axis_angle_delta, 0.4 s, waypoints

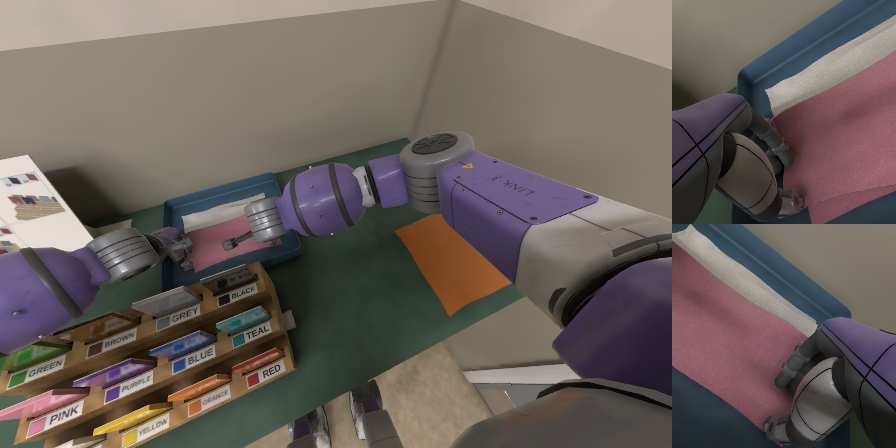R 506 69 20, 1 0 -100, 99 15 1, 29, tips 15 24 124, 21 69 125, 4 69 125, -13 69 122. L 493 284 20, -1 0 -100, -96 -29 1, 26, tips 15 -26 125, 21 -67 125, 4 -67 125, -12 -68 122. Base. Head -15 55. Camera 140 -19 541, 56 -15 -82, -26 -97 0

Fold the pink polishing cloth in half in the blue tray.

right position: -0.1 0.0 -0.4; rotation: -0.17 0.98 0.07 0.1; gripper: 1.7; thumb: 0.1 1.1 -0.3; index: 0.0 -0.4 -0.1; middle: 0.0 -0.2 0.0; ring: 0.0 -0.5 0.0
left position: 0.0 0.0 -0.6; rotation: 0.05 0.99 0.09 0.2; gripper: 2.6; thumb: 0.0 0.0 0.0; index: 0.0 -0.1 0.0; middle: 0.0 0.1 0.0; ring: 0.0 0.1 0.0
head: 0.1 0.0
